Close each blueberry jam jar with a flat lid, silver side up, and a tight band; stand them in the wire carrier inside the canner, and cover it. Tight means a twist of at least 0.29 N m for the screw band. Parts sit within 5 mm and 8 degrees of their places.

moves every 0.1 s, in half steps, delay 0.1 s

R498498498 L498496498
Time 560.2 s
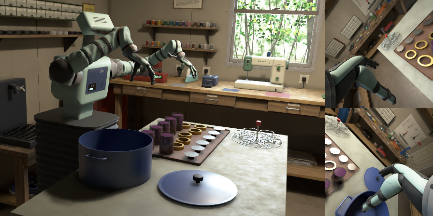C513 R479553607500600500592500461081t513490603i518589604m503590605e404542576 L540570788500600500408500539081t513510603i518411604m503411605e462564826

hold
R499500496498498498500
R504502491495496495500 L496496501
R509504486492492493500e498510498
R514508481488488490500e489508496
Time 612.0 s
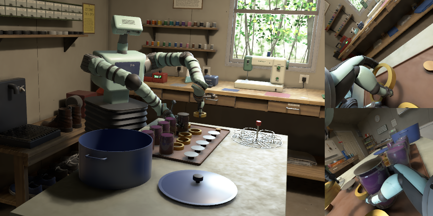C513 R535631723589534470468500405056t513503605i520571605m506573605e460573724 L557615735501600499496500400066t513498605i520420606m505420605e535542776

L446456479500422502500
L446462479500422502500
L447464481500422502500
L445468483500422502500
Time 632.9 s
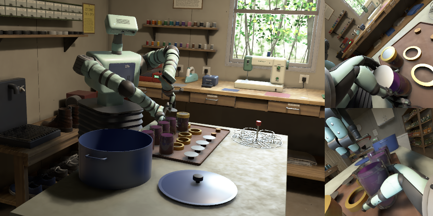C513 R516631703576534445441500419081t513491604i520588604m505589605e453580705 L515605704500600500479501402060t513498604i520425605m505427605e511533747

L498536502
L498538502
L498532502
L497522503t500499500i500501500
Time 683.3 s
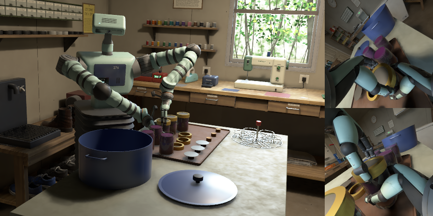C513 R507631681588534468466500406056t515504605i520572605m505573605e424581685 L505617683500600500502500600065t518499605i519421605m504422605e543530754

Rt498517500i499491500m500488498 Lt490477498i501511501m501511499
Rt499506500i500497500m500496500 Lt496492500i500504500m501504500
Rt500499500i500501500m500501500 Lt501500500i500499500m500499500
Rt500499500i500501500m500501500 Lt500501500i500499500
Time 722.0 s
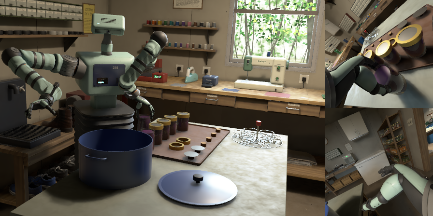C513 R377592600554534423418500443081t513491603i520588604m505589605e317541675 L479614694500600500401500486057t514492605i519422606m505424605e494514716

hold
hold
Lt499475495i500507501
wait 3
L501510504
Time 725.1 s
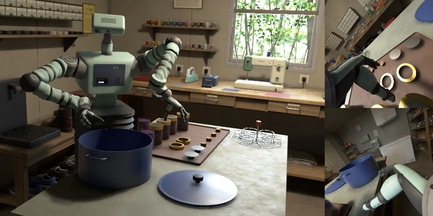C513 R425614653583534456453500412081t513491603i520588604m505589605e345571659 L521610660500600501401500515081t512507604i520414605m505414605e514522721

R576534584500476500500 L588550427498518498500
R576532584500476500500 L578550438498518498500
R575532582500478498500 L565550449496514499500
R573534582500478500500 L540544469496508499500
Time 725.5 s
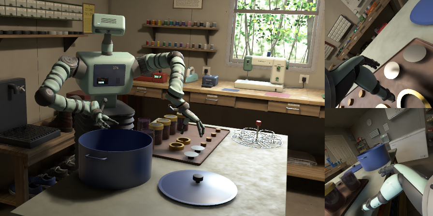C513 R443622672589534470469500405081t513491603i520588604m505589605e362587661 L540621644500600502404499528081t512507604i520414605m505414605e517541716

R571532581500478500500e586526518 L517534486496506499500
R562526568500480500500e578514518 L505518497
R549522555500484502500
R533514538502488502500
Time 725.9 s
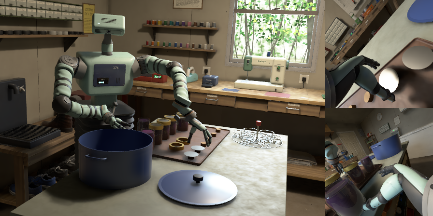C513 R459630690593534484483499401081t513491603i520588604m505589605e380596666 L546629639500600500405500532081t512507604i520414605m505414605e516552714

R517506521502492500500
R506502509
hold
hold
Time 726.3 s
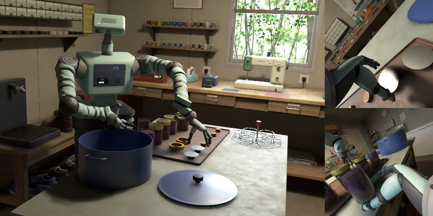C513 R464633696593534490489500401081t513491603i520588604m505589605e386597668 L546629639500600500405500532081t512507604i520414605m505414605e516552714

hold
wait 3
R498498498 L496496501
hold
L497496503
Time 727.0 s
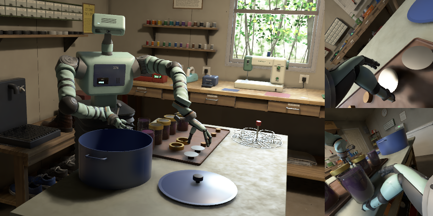C513 R464633695593534490489500401081t513491603i520588604m505589605e386597668 L546629639500600500405500532081t512507604i520414605m505414605e515553714

hold
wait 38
L497508503
L497520503
L498522502
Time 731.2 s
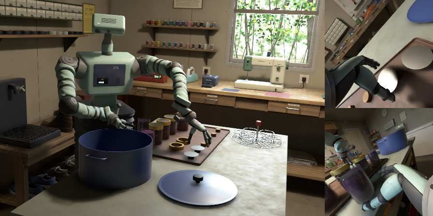C513 R464633695593534490489500401081t513491603i520588604m505589605e386597668 L546630639500600500405500532081t512507604i520414605m505414605e515553714

L499516504t500495501i500501500m500502500
L497506505t500493501i500507500m500508500
Li500510500m500510500
Lt500496500i500503500m500504500
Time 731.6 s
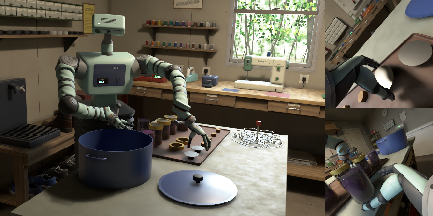C513 R464633695593534490489500401081t513491603i520588604m505589605e386597668 L546634639500600500405500532075t512504605i520417606m505416605e514557714

L498496502t500497500i500503500m500504500
Lt500497500
Lt501500500i500499500m500501500
Lt500497500i501500500m500502500
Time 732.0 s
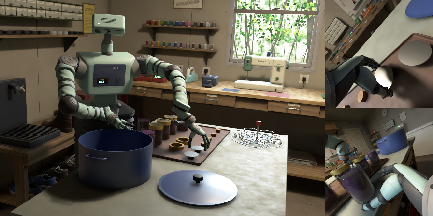C513 R464633695593534490489500401081t513491603i520588604m505589605e386597668 L546634639500600500405500532063t513499605i520423606m505423605e514557714

R502498502 L499492504
R520498500 L498472502i500501500
R541496499 L497446505t500498500i499502500
R555496498 L488418513500498500500t500498500m500502500
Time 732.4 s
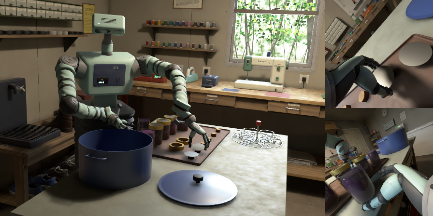C513 R466633695594534490489501401081t513491603i520588604m505589605e387597668 L546632639500600500405500532061t513497605i520423606m505425606e515555714

R559498497 L475402524500494500500
R553496499 L445416547500488500500t500497500i500502500
R543496499 L419440569502484502500
R524496499 L405464580502482502500i500502500m500501500
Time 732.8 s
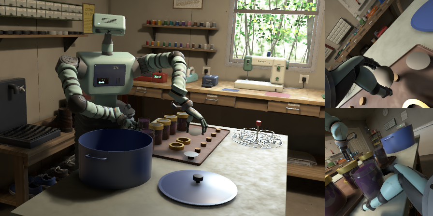C513 R478633694594534490489500401081t513491603i520588604m505589605e397595671 L540615644501600499404501528060t513497605i520423606m505426606e518536718

L402482583502480502500i500503500
L400490585502478502500m500502500
L400490585504478501500
L400490585504480501500i500502500m500501500
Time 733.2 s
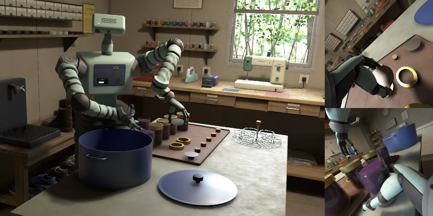C513 R482633694593534490489500401081t513491603i520588604m505589605e399594672 L518610662500600498401500513059t512497605i520424605m505427606e515521722

L398490586502480502500t500499500i500501500
L400490585502478500500m500499500
L403492583504480499500
L413492572504482501500
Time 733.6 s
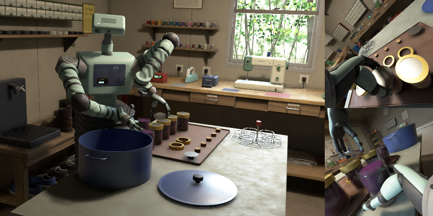C513 R482633694593534490489500401081t513491603i520588604m505589605e399594672 L497608680501600498400501498059t512497605i520424605m505428606e508514722

L429494561502484502500t501499500
L450494544502490502500i500501500
L471496527502494502500
L485498514t500499500
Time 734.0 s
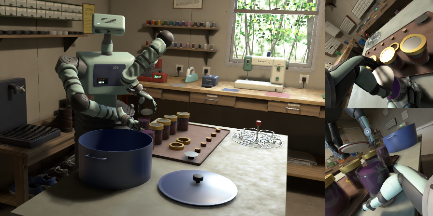C513 R482633694593534490489500401081t513491603i520588604m505589605e399594672 L481607693501600499401501487060t513497604i520424605m505427606e501513720

hold
hold
hold
hold
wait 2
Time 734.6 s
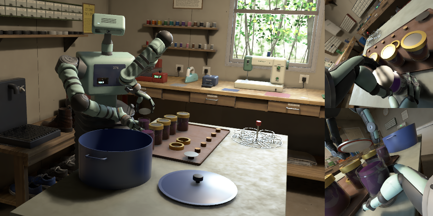C513 R482633694593534490489500401081t513491603i520588604m505589605e399594672 L480607695500600500401500486060t513498604i520424605m505427606e501513719

L500498500
hold
L498498502
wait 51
L497498503487500499500
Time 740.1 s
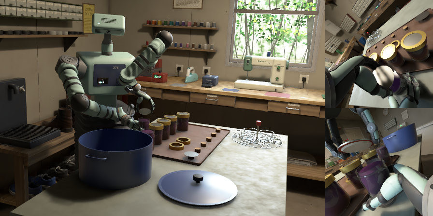C513 R482633694593534490489500401081t513491603i520588604m505589605e399594672 L480607694500600500401500486060t513498604i520424605m505427606e501513719

L495500503475500497500
L495500503475500497500
L495498503483500498500
L497498503491500498500
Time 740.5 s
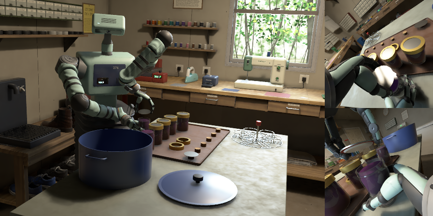C513 R482633694593534490489500401081t513491603i520588604m505589605e399594672 L479607694502599486401500486060t513498604i520424605m505427606e500513719

hold
hold
hold
hold
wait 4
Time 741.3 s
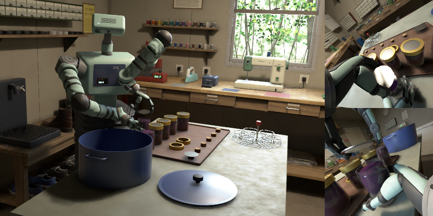C513 R482633694593534490489500401081t513491603i520588604m505589605e399594672 L479607694503598483401500486060t513498604i520424605m505427606e500513719

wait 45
L500516500
L500534500
L500536502
L500530502
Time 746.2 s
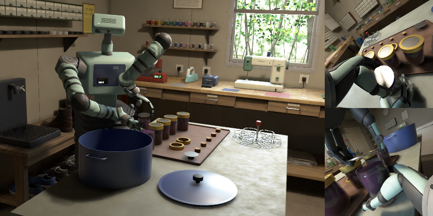C513 R482633694593534490489500401081t513491603i520588604m505589605e399594672 L479613694503598483401500486060t513498604i520424605m505427606e499516717

L498520502t500499500i500501500
L498512502t500501500i500499500
Lt500501500i500498500m500501500
L498500500t500502500i500497500m500499500
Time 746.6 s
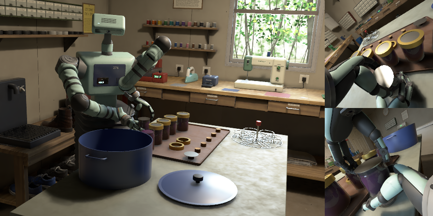C513 R482633694593534490489500401081t513491603i520588604m505589605e399594672 L479617694503598483401500486062t513498604i520423605m505425606e499520714

Lt500503500i500497500m500498500
Rt500508501i500494501m500497500 L500494500t500506500i500494500m500493500
Rt500511501i500492501m500494500 L502478500500498500500t500506500i500494500m500489500
Ri500493501 L512462497500496500500t500501500i500499500m500496500
Rt500508500i500494500m500494500 L539458483504486501500t500504500i500497500m500495500
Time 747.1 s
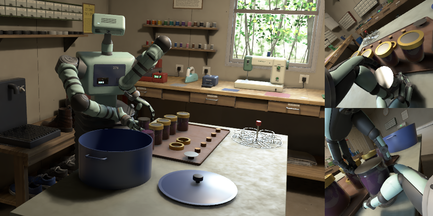C513 R482633694593534490489500401075t513497604i520583605m505586605e399594672 L479615694503598483401500485075t513504604i520416605m505418606e499519715

Rt500507500i500495500m500495500 L569464470506476501500t500505499i500495499m500495500
Rt500507500i500501500m500495500 L591478459509470502500
Rt500507500i500502500m500495500 L600490453509468502500
Rt500501500m500495500 L602494453509466502500
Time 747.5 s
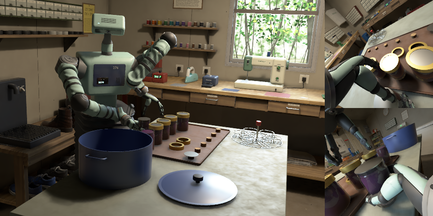C513 R482633694593534490489500401062t513505604i520579605m505579605e399594672 L493609688504599488405500469081t512509604i520412605m505412606e508515721

Rt500502500m500499500 L605496454509466504500
Rt500506500i500497500m500498500 L605502454509466504500
L599516456507468503500
L580546464505474503500
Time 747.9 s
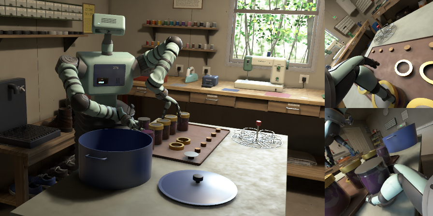C513 R482633694593534490489500401061t513506604i520580605m505577605e399594672 L517609677502600497416500445081t512510603i520412605m505411606e514521722

L558572473502482502500e510590471
L530578485500490500500e511590477
L508570498e505568485
L498548502e500544490
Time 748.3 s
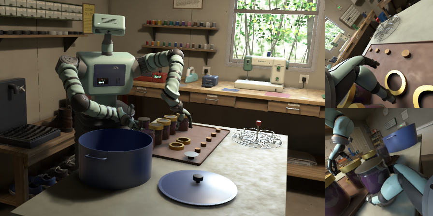C513 R482633694593534490489500401059t513506604i520579605m505577605e399594672 L531623671499600501426500433081t513510603i520412605m505411606e517538717

L496526501
L496510501
hold
L497498503
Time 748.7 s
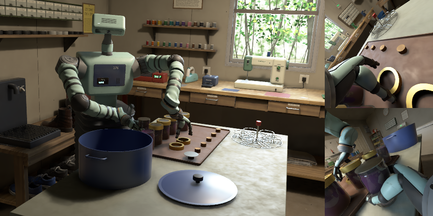C513 R482633694593534490489500401059t513506604i520579605m505577605e399594672 L531630671500600500426500433081t513510603i520412605m505411606e517543716

hold
hold
Rt500508500i500498501m500496500 L498514502t500496501i500503500m500502499
Rt500517499i499493501m500492500 L498530502t500493502i500502501m500501500
